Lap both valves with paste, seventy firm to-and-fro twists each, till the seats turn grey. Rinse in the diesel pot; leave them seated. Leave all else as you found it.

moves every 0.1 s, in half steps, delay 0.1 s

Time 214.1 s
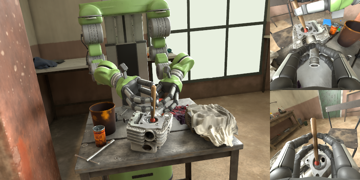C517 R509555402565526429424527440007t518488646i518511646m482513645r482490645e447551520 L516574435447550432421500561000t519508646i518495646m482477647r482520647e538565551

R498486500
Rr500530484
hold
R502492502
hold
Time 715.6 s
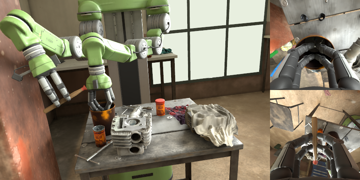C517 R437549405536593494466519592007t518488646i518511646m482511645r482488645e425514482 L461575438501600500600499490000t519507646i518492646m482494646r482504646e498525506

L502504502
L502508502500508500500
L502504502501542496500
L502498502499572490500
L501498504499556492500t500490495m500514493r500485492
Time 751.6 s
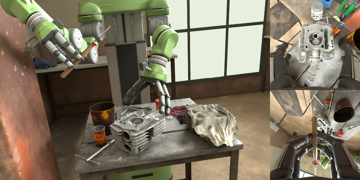C517 R452520411564575484497523597007t518488646i518511646m482511646r482488645e424505490 L504565417461584464427495568126t519578644i518422644m482422644r482584640e531529514

R545512512551550467500 L535502523474514539500t500494502i500510502m500508502r500490505
R543512512553548469500 L531500524471510538500t500495500m500506500r500488503
R543512510555548469500 L531500524469506538500t500496500i500505500m500505500r500489502
R543512510555546469500 L531502524467504536500t500495500i500504500m500504500r500494501
R543512510557542469500e505508509 L529504524465500536500t500497500m500503500r500496500e518574549
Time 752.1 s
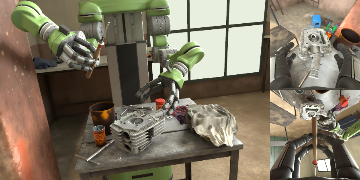C517 R463523414576563485538475589007t518488646i518511646m482511645r482488645e427509495 L511565422434558452436490577119t519569647i518434647m482434647r482568647e541543527

R543510510559540470500t501525486i499464476m499466479r499536477 L527504522465496534500t500498500r500496500
R543512510561540470500 L524504519468494528500t500498500
R543512512561538470500 L520504517475494521500t500498501i500505501m500505501r500497501
R543510512561536470500 L511502512486496512500t500491502i500515502m500515502r500488502
R543512512563534470500 Lt500499500i500501500m500502500r500499500
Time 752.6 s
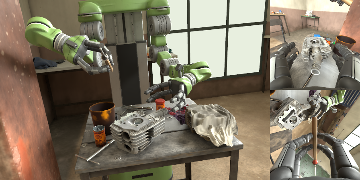C517 R477526416587547485549420535007t519488646i518511646m482511645r482488645e430514500 L518565427425521437436496576110t519564647i518439647m482439647r482562647e543557540

R543512510565532469500 Lt500494500i500508501m500508501r500491501
R543510510565530469500 Lt500503498i500492498m500491498r500506498
R543512512567530471500 Lm500493499
R541512512567528471500 Lt500504499
R543510512567524469500
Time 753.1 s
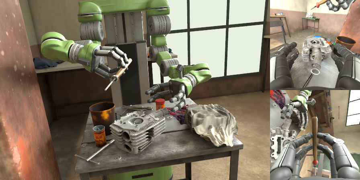C517 R489529418593532482525409467007t519488646i518511646m482511645r482488645e433520506 L518565427425519437435496576106t519562647i518439647m482439647r482561647e543558541

R543510510567522469500
R541512510569522469500 Lr500501500
R539514509567520471500
R532524504558516474500
R518532498545512478500
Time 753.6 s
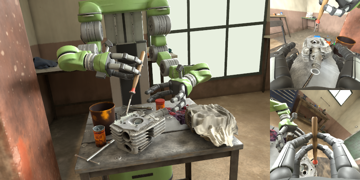C517 R500533420596518478491446417007t519488646i518511646m482511645r482488645e437526511 L518565427425519437435496576110t519563646i518438646m482437647r482563647e543558541

R507534495526508487500
R497528494
R494514497
Re499548492
hold
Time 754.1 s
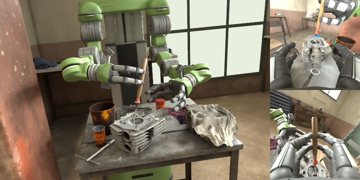C517 R501540419596514476483461409007t519488646i518511646m482511645r482488645e438529511 L518565427425520437435496576110t519563646i518438646m482437647r482563647e543558541

R500498502
Re499546492
hold
L498498502
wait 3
R502502500e501510494 Le500498498
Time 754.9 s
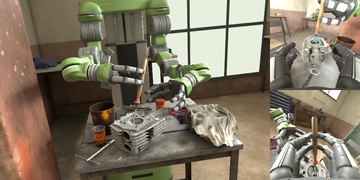C517 R501540419596514476484461410007t519488646i518511646m482511645r482488645e438529511 L518565427425519437435496576110t519563646i518438646m482437647r482563647e543558541

R502508500e501514494
R498510498
R496512497
R494512497
R494510497
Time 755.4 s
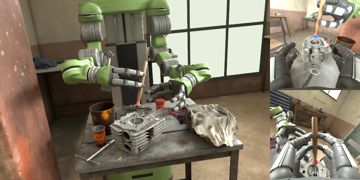C517 R501542418596514476484461409007t519488646i518511646m482511645r482488645e438531510 L518565427425519437435496576110t519563646i518438646m482437647r482563647e543558541

R498506500
Re499520494
Re499518494
R500498502e499512494
Re499510494
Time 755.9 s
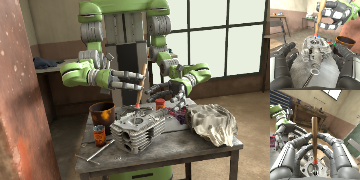C517 R500544417596514477484461409007t519488646i518511646m482511645r482488645e438533509 L518565427425520437435496576110t519563646i518438646m482437647r482563647e543558541

hold
hold
R498502502
R498504500
R498506500
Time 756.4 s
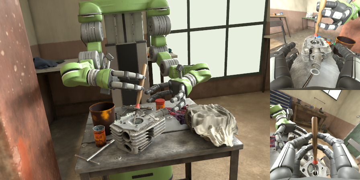C517 R500544417596514477484461409007t519488646i518511646m482511645r482488645e438534509 L518565427425519437435496576110t519563646i518438646m482437647r482563647e543558541

R498504500
R496504499
R498504500
hold
hold
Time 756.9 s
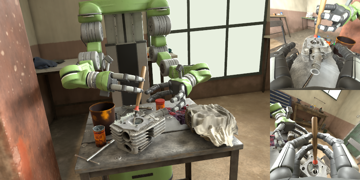C517 R500546416596514476484461410007t519488646i518511646m482511645r482488645e438535509 L518565427425520437435496576110t519563646i518438646m482437647r482563647e543558541

hold
R493518495 Le500488500
R487536488
R484542486500500498500
R486542486t499524487
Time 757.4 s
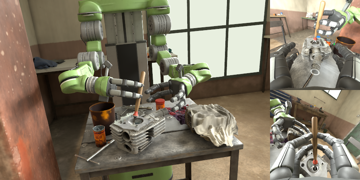C517 R498551415596514477484461409007t519488646i518511646m482511645r482488645e437535507 L518565427425519437435496576110t519563646i518438646m482437647r482563647e543557541

R491528491
R495516495
R496506499
R498502502
hold
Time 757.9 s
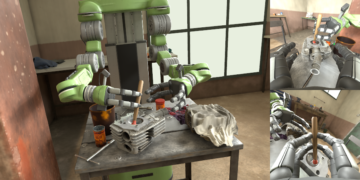C517 R496557412596513477483461409007t518488646i518511646m482511645r482488645e436537503 L518565428425519437435496576110t519563646i518438646m482437647r482563647e543557541

hold
R498498500504500501500
R499496496508502499500e499504494 Le500498498
R497494492512502498500e499510492 Le500496498
R495494489517504496500e499510490 Le500496498
R496494487521504495500
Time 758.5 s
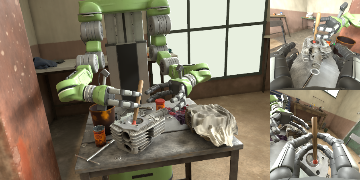C517 R496557411596514477482467407007t518488646i518511646m482511645r482488645e436538503 L518565428425520437435496576110t519563646i518438646m482437647r482563647e543556541

R496494487521504495500
R496494487519504495500
R496494487519504495500
R501484496 L500498502498500500500
R505476505
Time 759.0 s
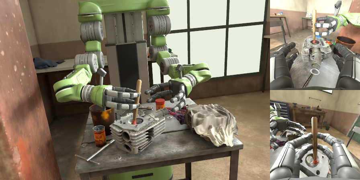C517 R495555407596513476478485404007t518488646i518511645m482511645r482488645e436536499 L518565427425520437435496576110t519563646i518438646m482437647r482563647e543556541

R505480507500502500500
hold
hold
hold
hold
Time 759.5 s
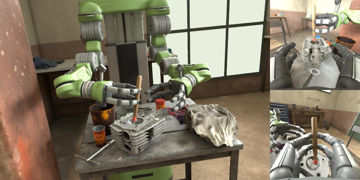C517 R496552408596514475477487404007t518488646i518511645m482511645r482488645e436535500 L518565427425519437435497576110t519563646i518438646m482437647r482563647e543556541

R499498504 Lt500502500i500498500m500498500r500502500
Lt500505500i500494500m500494500r500505500
Lt500508500i500491500m500491500r500509500
Lt500509500i500491500m500491500r500509500
Li500494500
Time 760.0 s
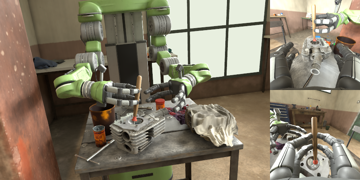C517 R496552408596513475477487404007t518488646i518511645m482511645r482488645e436535501 L518565427425519437435497576123t519570646i518430646m482430647r482570646e543556541

hold
hold
hold
R500496500505512497500e502514516 Lt500496500i500504500m500503500r500497500
R498492498507524495500e505534539 Lt500490500i500509500m500508500r500491500e500498498
R498488498509530493500e507542549 Lt500488500i500512500m500511500r500488500e500496498
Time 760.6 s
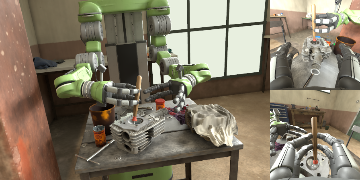C517 R496552407595513472473489404007t518488646i518511645m482511645r482488645e436536502 L518565427425519437435497576126t519573646i518427646m482427647r482573647e543556541

R498488500509532491500e509538552 Lt500489500i500512500m500511500r500488500
R496490499509534491500e509526552 Lt500492500i500512500m500510500r500489500
R494492497511534491500e509516550 Lt500494500i500512500m500510500r500489500
R496496497512534489500 Lt500495500i500512500m500510500r500488500
R496498497512536489500 Lt500495500i500512500m500510500r500488500
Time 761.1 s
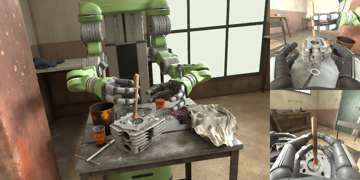C517 R495549406584511446446500416007t518488646i518511645m482511645r482488645e438544517 L518565427425519437435497576097t519557647i518445647m482443647r482556647e543556541

R494498499511536491500 Lt500494500i500512500m500511500r500488500
R494498499511536491500e511510540 Lt500492500i500505500m500511500r500489500e500498498
R494502499511534491500 Lt500491500i500505500m500510500r500495500
R494500501509534491500e510500530 Lt500491500i500504500m500504500r500496500
R494502501509532493500e509496525 Lt500491500m500504500
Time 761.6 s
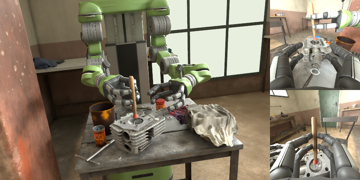C517 R493550404565512425424513436007t518488646i518511645m482511645r482488645e441546529 L518565427425519437435497576075t519549647i518458647m482457647r482541647e543555541

R494504501509532493500e509488519 Lt500499500i500506499m500506499r500493499e500506498
R494504501509530493500 Lt500490499i500519497m500520496r500481497
R494506503509526493500 Lt500499500i500501500m500501500r500499500
R494504503507524495500 Lt500498500i500496501m500496501r500505501
R496504501507522495500e510508503 Le500498498
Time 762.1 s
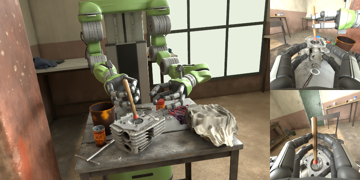C517 R491551404540516410410524464007t518488646i518511645m482511645r482488645e443544534 L518565427425519437435497576049t519536646i518472645m482472645r482528645e543556541

R496504501507518495500 Lm500495500
R494504501505516497500
hold
R496498501
hold
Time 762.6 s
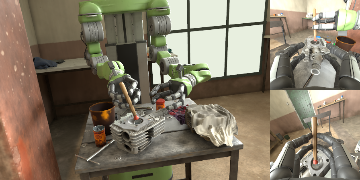C517 R490552404527519406406529479007t518488646i518511645m482511645r482488645e445545535 L518565427425519437435497576060t519538647i518463647m482462647r482538647e543556541

hold
R503510505500502498500 Le500486500
R505520509
R505518509
R503514505
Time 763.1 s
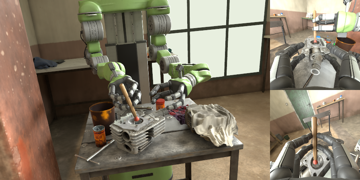C517 R490554404526519405407530480007t518488646i518511645m482511645r482488645e445545535 L518565427425519437435497576060t519538647i518463647m482462647r482538647e543554541

R502506502
R501506504
Rt500525486i500464477
R499504504
hold
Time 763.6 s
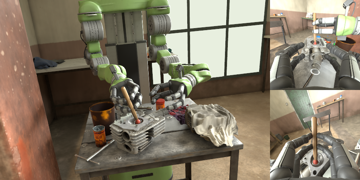C517 R491557405526519405407530480007t518488646i518511645m482511646r482488645e445547536 L518565427425519437435497576060t519538647i518463647m482462647r482538647e543554541

hold
R498498502 Lt500494500i500506500m500506500r500494500e500486500
R498494500 Lt500489500i500511500m500511500r500489500
R496484497e501500496 Lt500488500i500512500m500512500r500488500e500492498
R493476495e501504494 Lt500495500i500504500m500504500r500496500
R491466493e501502490 Lt500492498i500512497m500512497r500488497e500498498
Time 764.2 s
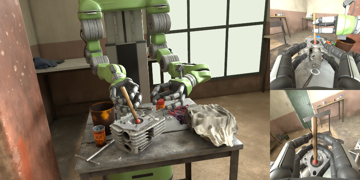C517 R490556404526519405407529480007t518488646i518511645m482511646r482488645e445546536 L518565427425519437435497576042t519529647i518471647m482471647r482529647e543552541

R491462493 Lt500498500i500503500m500502500r500497500
R489462490 Lt500496499i500506499m500505499r500494499
R491462491 Lt500488497i500516495m500516496r500484495
R494476497 Lt500498500i500503500m500502500r500497500
R498492502 Lt500492498i500511497m500511497r500489497
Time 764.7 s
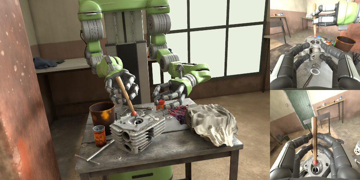C517 R488547402526519405407529480007t518488646i518511645m482511646r482488645e445544533 L518565427425519437435497576029t519523646i518478646m482477646r482522646e543552541

Lt500506502i500491503m500492503r500509503
hold
R498496500 Lt500502502i500495503m500497503r500504503
R495478495 Lt500498500i500504500m500503500r500496500
R487454490e502500482 Lt500490497i500516495m500515495r500484495e500498498
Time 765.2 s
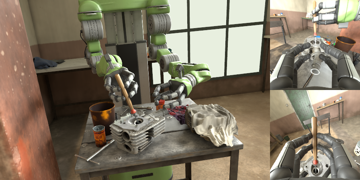C517 R488545401526519405407529480007t518488646i518511645m482511646r482488645e445544533 L518565427425519437435497576026t519521646i518479646m482479647r482521646e543552541

R484434484499498504500 Lt500499500i500501500m500501500r500499500
R482428481500496514500 Lt500500501
R485446492502490541500 Lt500503502
R492474503505482565500
R499492510504476575500
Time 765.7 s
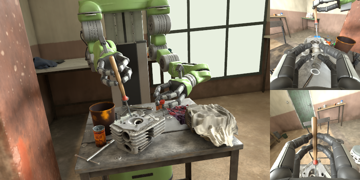C517 R484531397527523406404515477007t518488646i518511645m482511646r482488645e446539527 L518565427425519437435497576019t519518646i518483646m482483646r482517646e543552541

R500498512504470577500
R500504514504464575500
R502506516502460573500
R501508520501456569500
R499506524499452566500 L500496502498500498500
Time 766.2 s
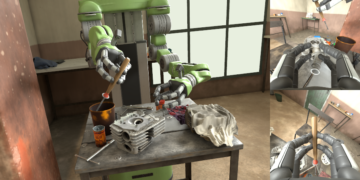C517 R484532401529545416427453450007t518488646i518511645m482511646r482488645e446533522 L518565427425519437435497576020t519518647i518482646m482482647r482518647e543552541

R498506528497448564500 L502490502493504493500
R498508532496444562500 L502482502486510488500
R500508532494440558500 L504476501480512483500
R500508532493438553500 L506472501476514481500
R498508532491436551500 L506466501471518476500
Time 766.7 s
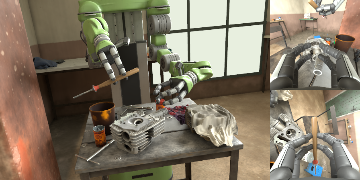C517 R484535408536561430496426433007t518488646i518511645m482511646r482488645e445530520 L518562427423520439440510579020t519518647i518482646m482482647r482518647e544551539

R498506530489436549500 L508460503466522469500
R498508528488434547500 L510454503462524467500
R499506524484432544500 L510454501460524466500
R499506520482430540500 L508454501460526466500
R502508516481428538500 L508450501458526466500
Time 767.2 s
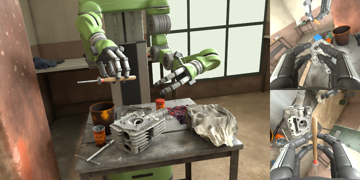C517 R484538416544572446564433463007t518488646i518511645m482511646r482488645e444529517 L521551428418524449465550579020t519518647i518482646m482482647r482518647e547547532

R501508510479428535500 L508450501459526464500
R501508506478428531500 L508450501459526464500
R502506502476426529500 L510448503459526464500
R502506498474426527500 L510450503459526464500
R503506492472428524500 L508450503459526464500
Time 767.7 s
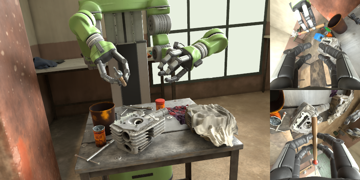C517 R485540419551578463586458529007t518488646i518511645m482511646r482488645e443527510 L523538428416534458505583556020t519518647i518482646m482482647r482518647e551540524

R503508490471428522500 L508452503459526464500
R504508488469426520500 L506452503460526464500
R504506488467426518500 L504454501462524467500
R504506488468426516500 L502458500462524469500
R503506490466428513500 L500462500466522471500
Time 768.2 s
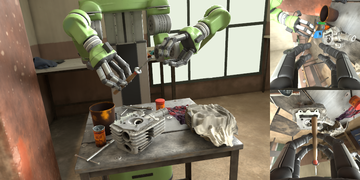C517 R486543416555581479549490587007t518488646i518511645m482511646r482488645e443524500 L525526428420547462544588516020t519518647i518482646m482482647r482518647e553531517

R503506492464426511500 L496476499475516478500
R503506496464430511500 L490492499486508488500
R502504498469438508500 L486502496
R502502502475450507500 L486504496498502498500
R500502502485472504500
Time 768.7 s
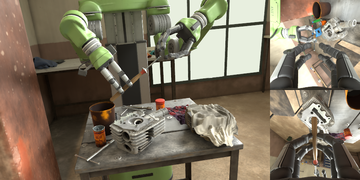C517 R488545414557582491485522596007t518488646i518511645m482511646r482488645e444522492 L524521427424553462559580493020t519518647i518482646m482482647r482518647e552528514

hold
hold
hold
L486506498
L475516492t500497500i500503500m500503500r500497500
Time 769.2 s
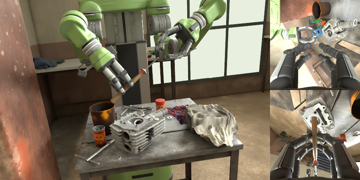C517 R488546414556582492472527592007t518488646i518511645m482511646r482488645e444522491 L523522427424553463560580492020t519518647i518482646m482482647r482518647e552528513

R497498504 L477516493t500497499i500504499m500504499r500496499
L482510496t500491497i500512496m500512496r500488496
Lt500498499i500502499m500502499r500498499
L498500502t500495499i500507498m500507498r500493498
Lt500504502i500495502m500495502r500505502
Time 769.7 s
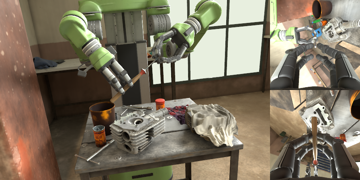C517 R487546414556582492473527592007t518488646i518511645m482511646r482488645e444522491 L518525425424553463560580492006t519511645i518490644m482490644r482510644e549530513

R500498502 Li500496502
hold
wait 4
Lt500497500i500502500m500502500r500498500
Lt500495500i500505500m500504500r500496500
Lt500495500
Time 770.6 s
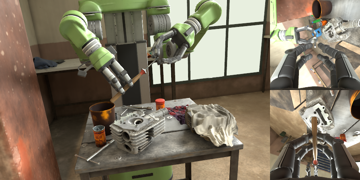C517 R487546414556582492473527592007t518488646i518511645m482511646r482488645e444522491 L518525425424553463560580492012t519514647i518486646m482486646r482514646e549531513

Lt500495500i500505500m500504500r500496500
Lt500495500i500505500m500504500r500496500
Lt500495500i500505500m500504500r500496500
Lt500500499i500500499m500504500r500496500
L498498502t500501499i500500499m500504500r500495500
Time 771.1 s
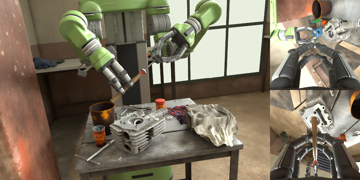C517 R487546414556582492473527592007t518488646i518511645m482511646r482488645e444522491 L518525425424553463560580492002t519508647i518491648m482492646r482508646e549531513

Lt500495498i500506498m500503499r500497499
Lt500490497i500513496m500509496r500491496
Lt500486494i500518492m500514492r500486492
Lt500487494i500519491m500515492r500486492
hold
Lr500486493
hold
R500498502498498500500
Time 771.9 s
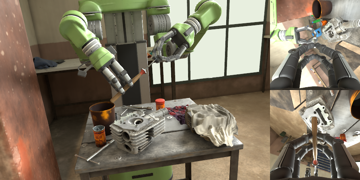C517 R487546414556582492473527592007t518488646i518511645m482511645r482488645e444522491 L518525425424553463560580492000t519507647i518492647m482494646r482505645e549530513

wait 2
R499498504500500500500 Lt500491496i500514494m500511495r500490495
Lt500497499i500505499m500504499r500496499
Lt500501500i500499500m500499500r500501500
Rt501525486i499465478m499466479r499536477 L500498502t500501500i500499500m500499500r500501500
Lt500502499i500498499m500498499r500502499
Lt500502499i500498499m500498499r500502499
Lt500506500i500495500m500494500r500505500
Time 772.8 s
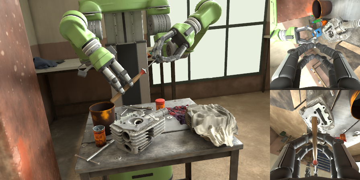C517 R487546414556582492472528592007t519488646i518511646m482511645r482488645e444522491 L518525425424553463560580492004t519509647i518490647m482492646r482508646e549530513

Lt500507500i500494500m500493501r500507501
Lt500505500m500494501
Li500498500m500496501r500504501
hold
L500498502r500502500
hold
Lr500501500
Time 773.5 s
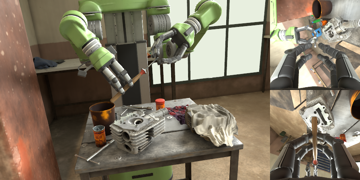C517 R487546414556582492472528592007t519488646i518511645m482511646r482488645e444523491 L518525424424553463560580492016t519516646i518484647m482485647r482516646e549530513

L500498502
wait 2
Lt500496500i500506500m500505500r500495500
hold
Lt500496500i500506500m500505500
Lt500496500i500506500m500505500r500495500
Lt500496500i500506500m500505500r500495500
